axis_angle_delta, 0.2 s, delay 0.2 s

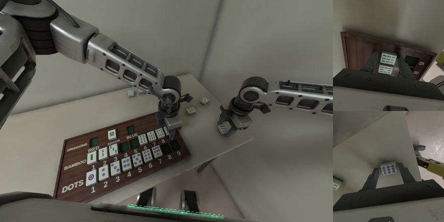R 390 -221 25, -1 0 -100, -97 -25 0, 56. L 357 18 36, 0 0 -100, -89 -45 0, 56. Base. Head 5 50. Camera 117 7 441, 64 5 -77, 9 -100 0

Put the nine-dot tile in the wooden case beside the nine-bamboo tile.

right position: 0.0 0.0 0.1; gripper: 3.0
left position: 0.0 0.0 0.1; rotation: -0.04 -0.06 1.00 0.3
base: 0.0 0.0 0.0
head: 0.0 -0.1
